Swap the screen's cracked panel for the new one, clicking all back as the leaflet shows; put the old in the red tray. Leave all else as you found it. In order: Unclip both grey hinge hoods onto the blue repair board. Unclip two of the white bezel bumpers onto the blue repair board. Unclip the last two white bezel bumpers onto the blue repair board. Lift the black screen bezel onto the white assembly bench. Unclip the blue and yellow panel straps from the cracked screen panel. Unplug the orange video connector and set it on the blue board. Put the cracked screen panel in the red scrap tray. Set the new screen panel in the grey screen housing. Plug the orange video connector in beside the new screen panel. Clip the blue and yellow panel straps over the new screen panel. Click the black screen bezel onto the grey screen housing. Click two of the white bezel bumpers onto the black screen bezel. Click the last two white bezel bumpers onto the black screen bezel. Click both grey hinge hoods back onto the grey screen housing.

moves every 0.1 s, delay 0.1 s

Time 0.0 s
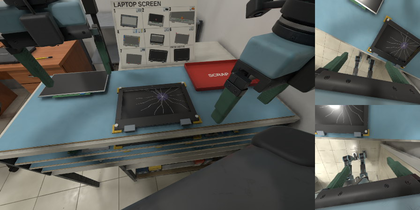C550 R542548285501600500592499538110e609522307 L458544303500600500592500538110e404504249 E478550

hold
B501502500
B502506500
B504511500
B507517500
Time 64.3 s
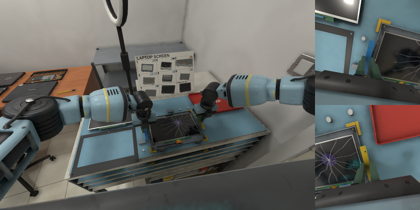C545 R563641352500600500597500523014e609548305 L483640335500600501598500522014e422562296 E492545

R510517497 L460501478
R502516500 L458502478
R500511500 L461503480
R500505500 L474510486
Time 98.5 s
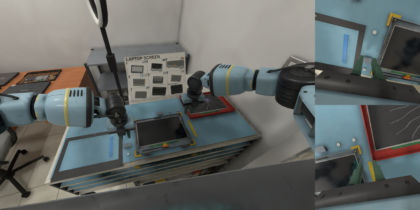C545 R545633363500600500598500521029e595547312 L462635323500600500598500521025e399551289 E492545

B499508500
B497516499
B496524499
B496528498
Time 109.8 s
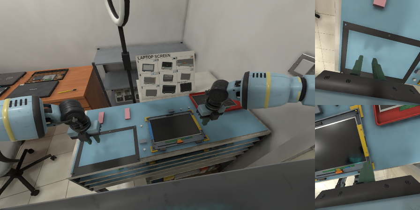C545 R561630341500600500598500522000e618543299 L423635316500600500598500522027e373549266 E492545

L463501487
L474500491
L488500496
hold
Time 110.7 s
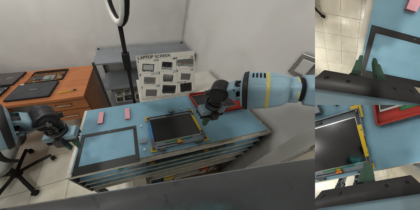C545 R561630341500600500598500522000e618543299 L406635310500600500597500522027e365549253 E492545

L500519500
L499522499e504506507
L499520500500501500500
L499517500
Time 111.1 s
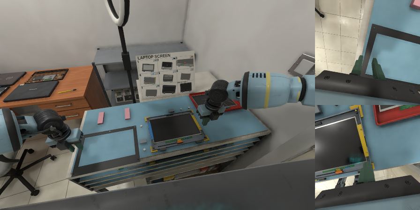C545 R561630340500600500598500522000e617543299 L406641310500600500597500522027e366551255 E492545

L500513499
L500507500
hold
L499503500500500500473
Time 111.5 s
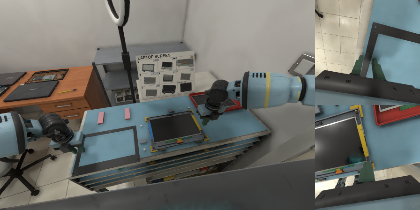C545 R561630341500600500598500522000e617543299 L406646311500600500598500521027e366553256 E492545

hold
hold
L498503499
hold
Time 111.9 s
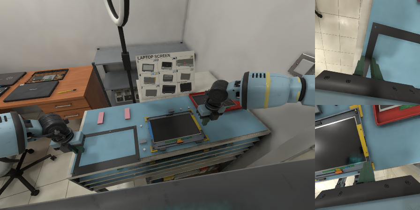C545 R561630341500600500598500522000e617543299 L406646311501600500598499521018e366553256 E492545

hold
L498493499
L501483500
L516478506
L532482511
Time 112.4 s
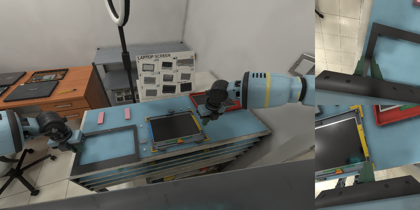C545 R561630341500600500598500522000e618543299 L407642311500600500598500522018e366552255 E492545

L543490514
L547496516e524499535
L548500517e528500536
L549500516e531503534
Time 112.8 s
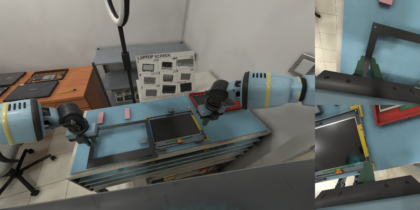C545 R561630340500600499598500522000e618543298 L426638317500600500598500521018e373550266 E492545

L549499516e533503531
L549500516
L549500517
L549500516
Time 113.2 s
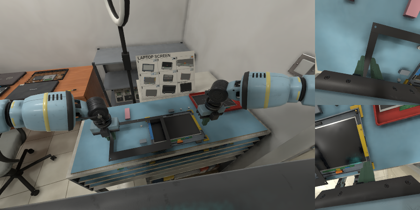C545 R561630341500600500598500522000e617543299 L447638324500600499598500521018e388552281 E492545

L549500516
L549500516
L549500516
L549500516
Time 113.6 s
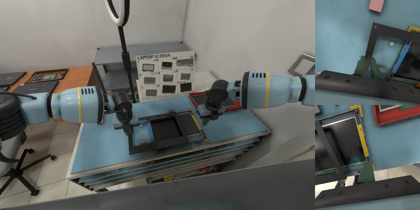C545 R561630341500600500598500522000e617543299 L468638332500600499598500521018e405555292 E492545

L548500516
L545500515
L534504510
L520507506
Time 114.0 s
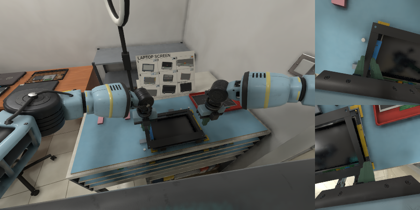C545 R561630341500600500598500522000e617543299 L488638338500600499598500521018e425558298 E492545

L509506504
hold
hold
hold
hold
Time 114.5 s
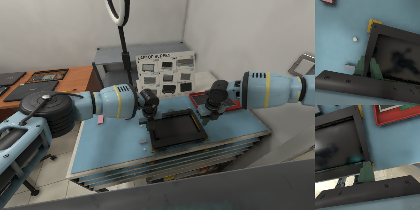C545 R561630341500600500598500522000e617543299 L492640339500600500598500521018e432560298 E492545

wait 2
R499505506500499500500 L500503500
R497511515 L500507500
R494517525 L500509500
R492521530 L500508501
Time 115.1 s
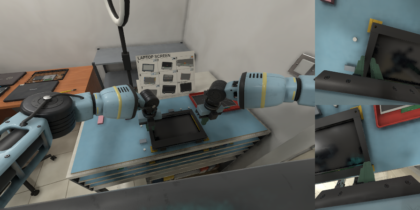C545 R560633344500600499597500523000e615545301 L492642340500600500598500521018e432561298 E492545

R494519525
R497514517
R498510510501500500500
R499509504e494501504
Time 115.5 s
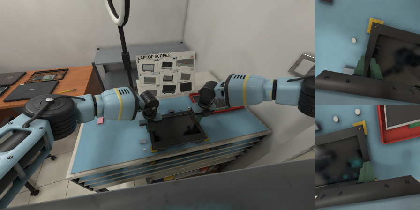C545 R558641354500600499597500523000e607550306 L492644340500600500598500521018e432562298 E492545

R500507501e497500502
R500506500
R500504500 L500500500
hold
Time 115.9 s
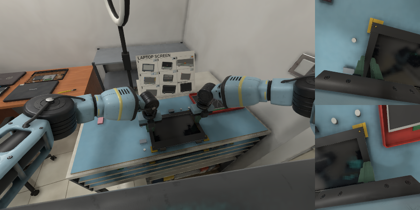C545 R558644355500600500597500523000e605551307 L492644339500600500598500521018e432562298 E492545

hold
hold
R501505500 L500504500
R501509500 L500508500
L500508500
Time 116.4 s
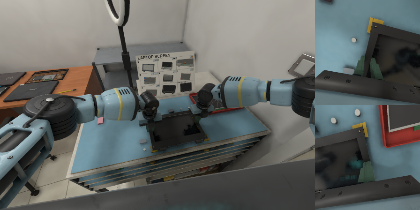C545 R558644355500600500597500523000e605551307 L492644340500600500598500522018e432563298 E492545

hold
R501508500 L500507500500500500500
hold
R501507500
R501499500 L500504500
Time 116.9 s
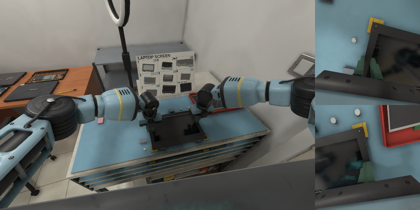C545 R558645356500600500597500523000e605552308 L492644340500600500598500522018e433563299 E492545

R499489502 L500501500500500500510
R492479511
R484474523501500500522
R477484532 L500499500
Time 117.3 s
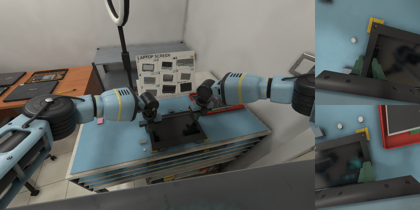C545 R555638358500600500597500523000e604550307 L492644339500600500598500522028e432563298 E492545

R473494537e457505518 L500498500
R472499539e451509518 L500490501
R473498538e449512514 L496480502500500500494
R479501528e457513509 L483478510
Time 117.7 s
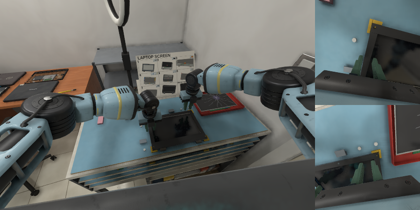C545 R544635374500600500597500523022e588551314 L492641340500600500598500521027e432561298 E492545

R485499521 L470481518
R493502510 L468491518
R498501504 L475496515
L487499508
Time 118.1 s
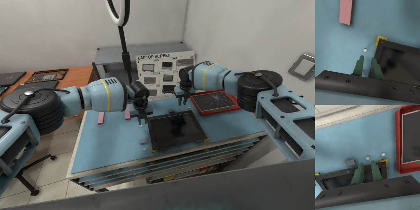C545 R538635382500600500597500523022e573556317 L481634347500600501598500522022e425557298 E492545

hold
hold
hold
hold
R500508500 L500508500
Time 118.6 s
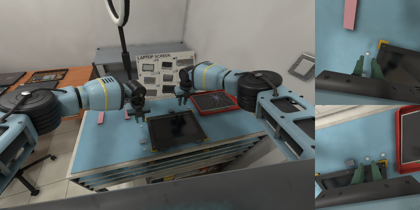C545 R538636382500600500597500523022e573556317 L478634348500600501598500522022e424557297 E492545

R500516500 L500516500
R500522499 L500522500499500500500
R501520500 L500522500
R500517499 L500518499
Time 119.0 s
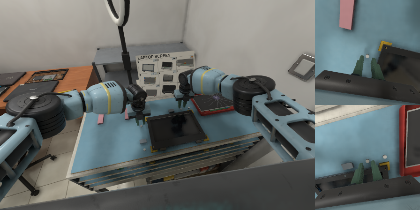C545 R539642382500600500597500523022e571559317 L478641348500600500598500522022e425560297 E492545

R500512500500500501500 L500512500
R500506500 L500507500
R500503500
L500501500
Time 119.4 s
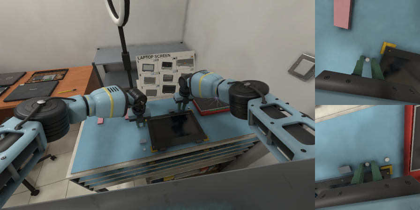C545 R539647382500600500597500523022e570563317 L478646348500600500598500522022e427564297 E492545

hold
R500501500500500500478 L500500500500500500478
L500500500
hold
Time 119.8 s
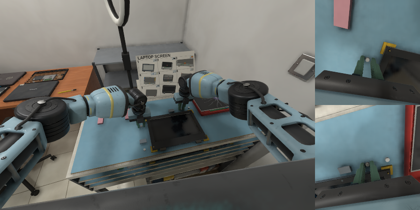C545 R538647382500600500597500523011e569564317 L478646348500600500598500522012e427564297 E492545

hold
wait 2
R501490499 L501490501
R505479498 L503480504
R520475493e531476499 L512475517
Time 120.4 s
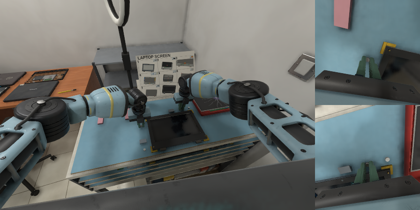C545 R539646381500600500597500523011e571562316 L478644348500600500598500522011e426563297 E492545

R533480487e543477495 L521480527
R534486487499501500500e539483493 L521485528
R526492490 L516491521
R512495495 L507495511
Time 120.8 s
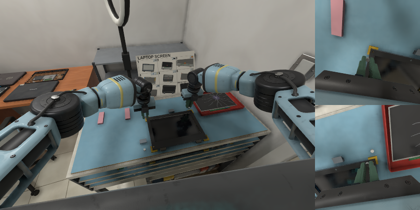C545 R550637378500600500597500522011e586553315 L485635358500600499598500521011e439561299 E492545

hold
L499500501500500500500
hold
R501500500
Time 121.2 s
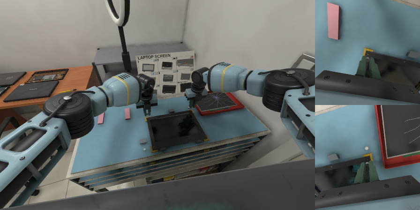C545 R553635376500600500598500522011e590552314 L487634361500600500598500522011e445561298 E492545

hold
hold
hold
hold
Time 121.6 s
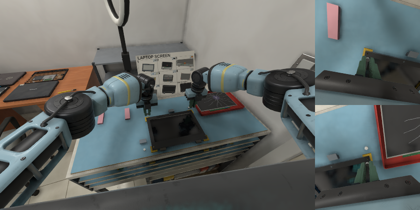C545 R553635376500600500598500522011e589552314 L487634361500600500598500522011e446561298 E492545

hold
R500510501 L500510500
R500519501 L499518501
R500521501500499500500 L499519501
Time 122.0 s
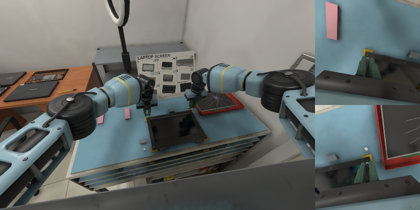C545 R553638377500600500598500522011e589553314 L487637361500600499598500521011e446562298 E492545

R500513502501499500500 L500513501501500500500
R500510500 L500510499
R500508499 L500508500
R500507499
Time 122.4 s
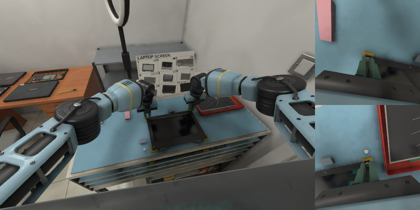C545 R553643377500600501597500523011e587557315 L487642361500600501598500521011e449566297 E492545

L500503500
hold
hold
R500505499
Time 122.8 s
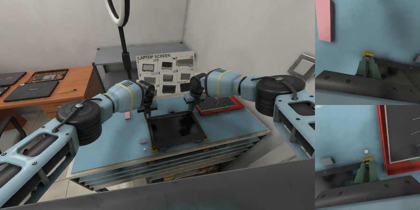C545 R553643377500600501597500523011e587557315 L487643361500600501598500521011e450567297 E492545

R501503499
hold
R502503500
R501503500
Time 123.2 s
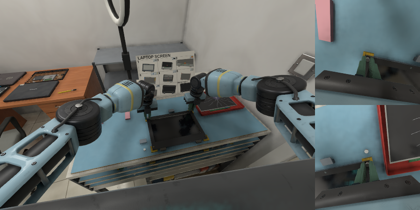C545 R553643377500600501597500523011e587557315 L487643361500600500598500521011e449566297 E492545

R500503501
R499503500
hold
R499503499
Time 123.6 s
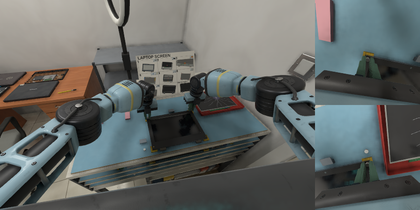C545 R553643377500600500597500523011e587557315 L487643361500600500598500522011e449566297 E492545

R499503498
R500503497
R501503497
R502503499
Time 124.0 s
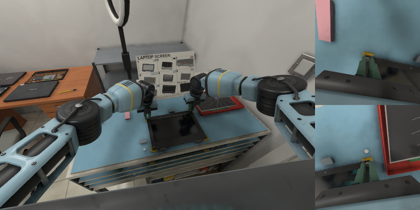C545 R553643377500600501597500523011e587557314 L487643361500600500598500521011e449566297 E492545

hold
hold
R501503501
R501505501
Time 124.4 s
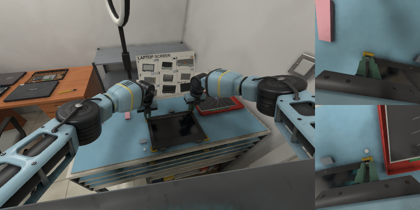C545 R553643377500600500597500523011e588557314 L487643361500600500598500521011e449566297 E492545

R501507500
hold
R501507500
hold
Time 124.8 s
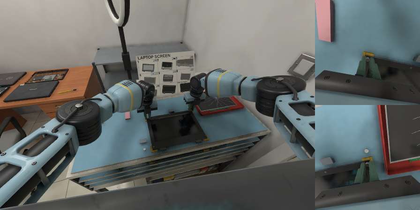C545 R553643377500600500597500523011e587558315 L487643361500600501598500522011e449567297 E492545

hold
R501505500
R501503500
R502503501
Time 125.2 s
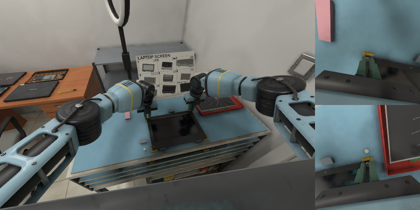C545 R553643377500600500597500523011e587558315 L487643361500600501598500521011e449567297 E492545

hold
hold
R501503502
R500503501
R499503500
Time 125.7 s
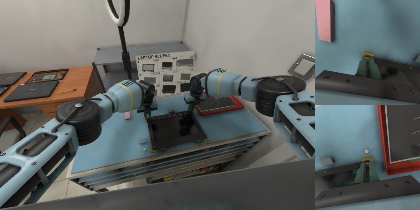C545 R553643377500600500597500523011e587558315 L487643361500600500598500521011e449566297 E492545

R499503499
R499503498
R500503498
R501503498
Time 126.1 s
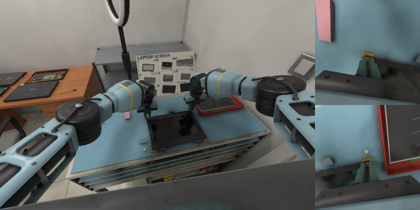C545 R553643377500600501597500523011e587557314 L487643361500600500598500522011e449566297 E492545

R502503498
R502503499
hold
R501503500
